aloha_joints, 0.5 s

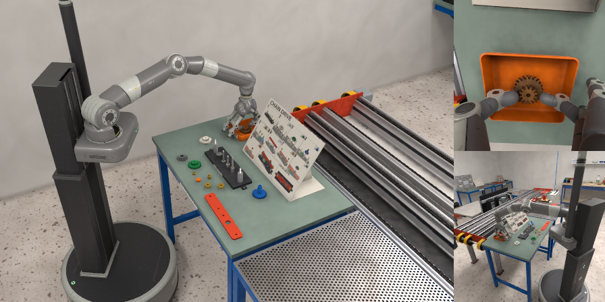R joints -52 74 -32 50 14 74 152, 631 467 28, 0 0 -100, -84 -54 0, 36, tips 0 -31 158, 30 111 168, 0 29 160, -30 110 168. Torso joints 798. Base. Camera 704 -1501 1352, -7 80 -60, 100 9 0
[-0.910, 1.300, -0.550, 0.871, 0.247, 1.289, 2.655, 0.24, 0.000, -0.031, 0.158, 0.030, 0.111, 0.168, 0.000, 0.029, 0.160, -0.030, 0.110, 0.168, 0.798, 0.000, 0.000, 0.000]

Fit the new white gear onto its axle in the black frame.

[-0.936, 1.232, -0.553, 0.967, 0.249, 1.267, 2.642, 0.24, 0.000, -0.030, 0.158, 0.030, 0.124, 0.157, 0.000, 0.029, 0.160, -0.030, 0.125, 0.157, 0.798, 0.000, 0.000, 0.000]
